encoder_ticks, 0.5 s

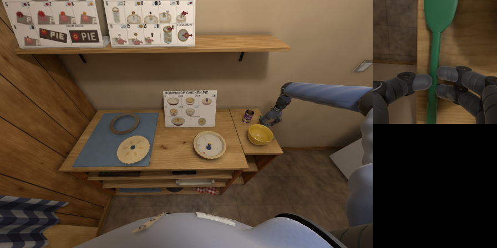R joints 85 51 -118 59 -61 12 11, 831 -680 17, -1 0 -100, -1 100 0, 5, tips 0 -16 159, 15 12 160, -15 12 160. Torso joints 863. Base. Head 0 49. Camera 137 -10 835, 66 0 -75, 0 -100 -1
3012,2631,710,2722,1357,2189,2178,5,0,-16,159,15,12,160,-15,12,160,863,0,0,2048,2048,2601

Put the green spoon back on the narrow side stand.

2997,2625,713,2710,1370,2188,2176,0,0,0,147,15,1,155,-15,0,154,863,0,0,2048,2048,2600
